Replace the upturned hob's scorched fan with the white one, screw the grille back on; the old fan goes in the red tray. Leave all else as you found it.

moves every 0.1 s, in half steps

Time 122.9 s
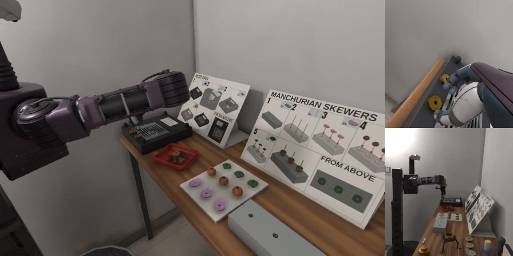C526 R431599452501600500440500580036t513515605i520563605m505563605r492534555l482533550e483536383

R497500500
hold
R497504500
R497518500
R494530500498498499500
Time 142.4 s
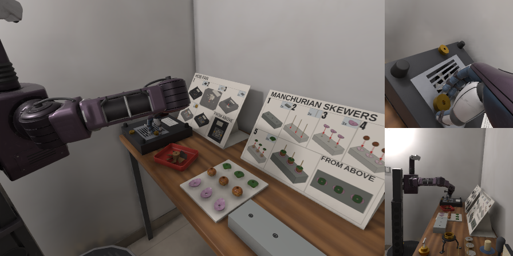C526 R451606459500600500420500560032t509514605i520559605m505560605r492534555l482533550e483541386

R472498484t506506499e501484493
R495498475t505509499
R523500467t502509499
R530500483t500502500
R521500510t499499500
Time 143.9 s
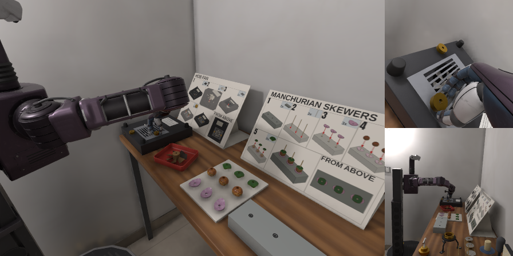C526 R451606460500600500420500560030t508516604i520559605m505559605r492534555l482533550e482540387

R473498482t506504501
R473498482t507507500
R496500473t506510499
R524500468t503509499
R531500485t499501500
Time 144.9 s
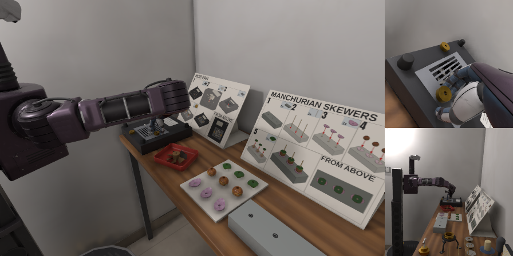C526 R455606458500600500420500560030t513519604i521566606m505559605r492534555l482533550e483542384

R496500523i499493499m500499500
R466500524i499491499m500501501
R461498509
R475498489i500499500
R483498480i500501500
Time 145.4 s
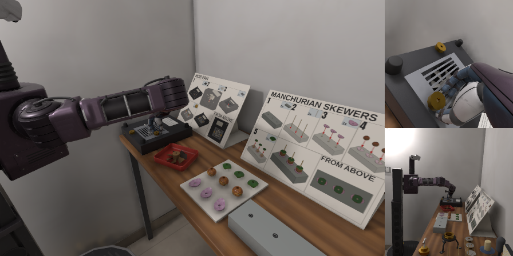C526 R452606461500600500420500560028t510517604i520558605m505559605r492534555l482533550e482541388

R480498478t504502500
R478498476
R483498477t507506500i500501500
R504498493t505508500
R525500508
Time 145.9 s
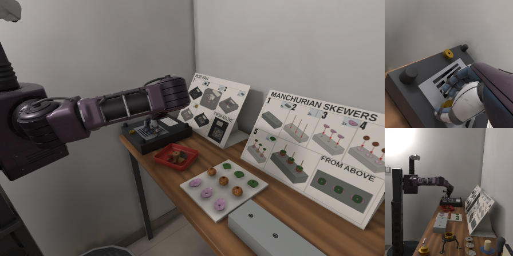C526 R449606456500600500420500560027t514519605i520560605m505559605r492534555l482533550e483540384

R522502511t499501500
hold
Rt498499500
Rt499498500
hold
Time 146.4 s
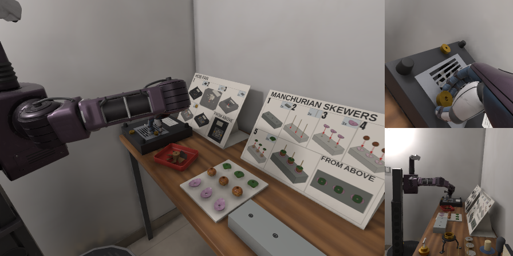C526 R452606458500600500420500560027t513520605i520560605m505559605r492534555l482533550e483541385

R499498507e496492507
R501498524
R498498524
R488500505
R482500487t500501500
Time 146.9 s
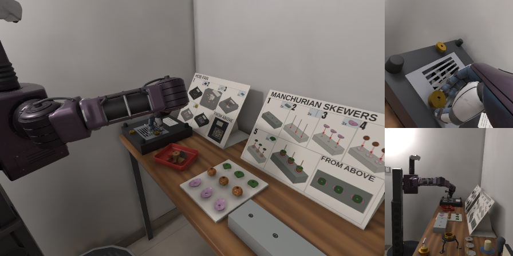C526 R452606461500600500420500560030t512517605i520560605m505559605r492534555l482533550e482541388

R477498481
R474498481t503504499
R469498484t505506499
R483498480t505509499
R512498468t504511499
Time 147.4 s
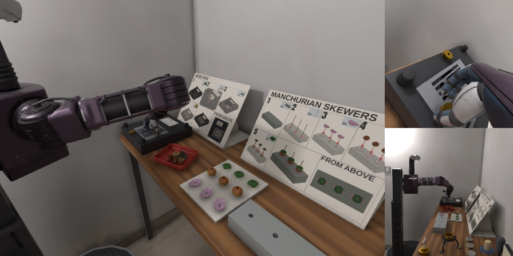C526 R448606456500600500420500560028t513519604i520560605m505559605r492534555l482533550e484539383

R529500472
R524502497t499500500
R517500520t498497501e495500515
R519500530e494504519
R525500526e494504519
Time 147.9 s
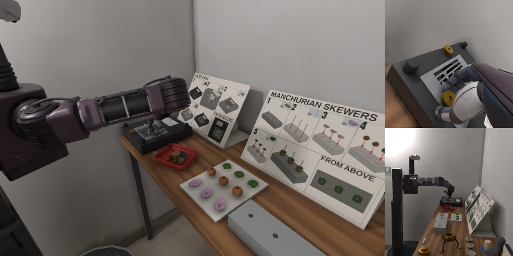C526 R453606457500600500420500560030t513520605i520560605m506563606r492534555l482533550e484540383

R529500522m500495498e497512513
R512500520i499495500m500497499e495508515
R478500526i499492500m500499500e489498528
R460500519i499492499m500501500
R467498498i500498499m500501500
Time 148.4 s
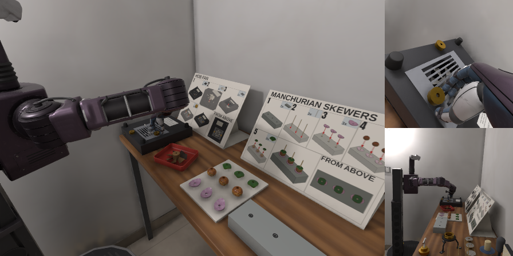C526 R453607462500600500420500560027t512519605i520558605m505559605r492534555l482533550e482541389

R479496482i500501500
R481498476t502502499
R478500476t506504499
R478498476t507506499
R493498486t506508499
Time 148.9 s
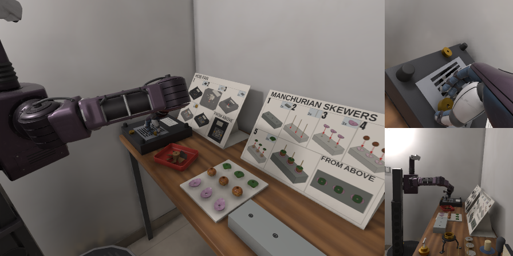C526 R449606457500600500420500560031t512516604i520559605m505559605r492534555l482533550e483539385

R517498501t503507499
R525500511
R515500507t500502500
Rt499501500
Rt498499501
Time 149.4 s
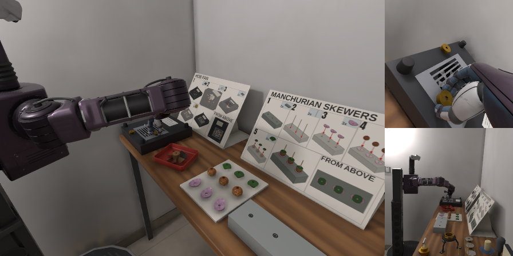C526 R452607458500600500420500560025t515522604i520559605m505559605r492534555l482533550e483541385

Rt497498501
R497498500t498503501i500494500m500496501
Rt499505500m500496500
R496498499t499506500i500494500m500495500
Rt500503499i500498499m500499499
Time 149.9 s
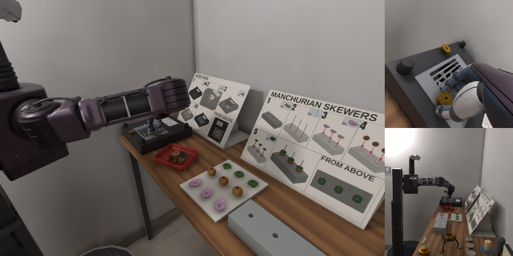C526 R452606458500600500420500560021t512522605i520556606m505556606r492534555l482533550e483541385

Rt500508498i499496499m500497499
R497500500t501512496i499494498m500495498r500500498l501500498
R497500500500504500500t502514496i499493498m500494498
R497498500500526500500r500500497e500478494
R497498500500548500500l501500498
R496498499500556500500r500500498e496452489
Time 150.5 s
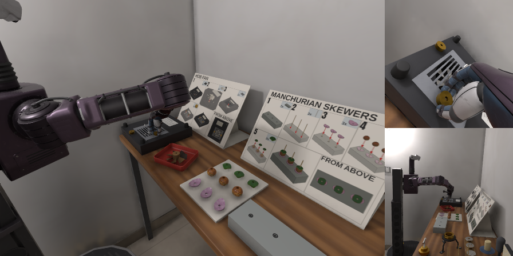C526 R452607458500600500432500573020t513523605i520555605m505556605r492534552l483533548e483536383

R497498500500552500500r500500498l500500498e494458495
R497498500500546500500e492464501
R497498500500542500500r500500498l500500498e493474502
R496498499500540500500e501494493
R497498500500538500500r500500498l500501498e509518487
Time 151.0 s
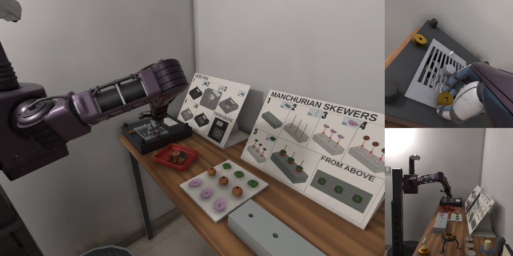C526 R452607458500600500467500594020t512523604i520555605m505556605r492534550l482533545e482529383

R497498500500524500500
hold
Rt504511497r500501499l500501499
R497498500500502500500t505512497
Rt505514496
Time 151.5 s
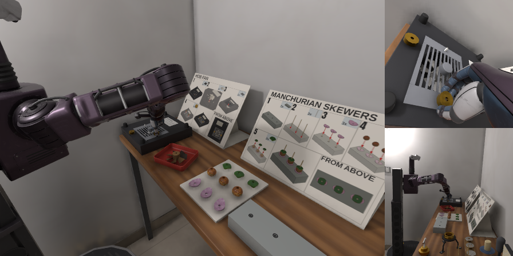C526 R452607458500600500477500597020t512523604i520555605m505556605r492534548l482534543e483532382

Rr499501499l500501500
hold
R497498500
hold
hold
R497496500
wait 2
R497498500498520499500
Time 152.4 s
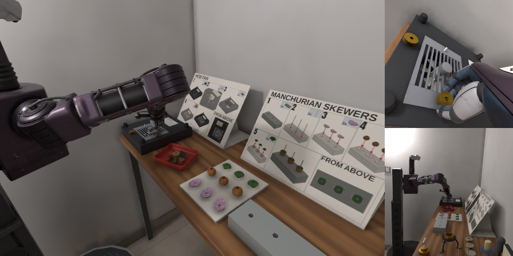C526 R452606458500600500478500597020t512523604i521555605m505556605r491535547l482535543e483532382

R497498500498540499500
R497498500501550498500
R497496500503550500500t505513496i498493498r500501500
R497496500503532500500
hold
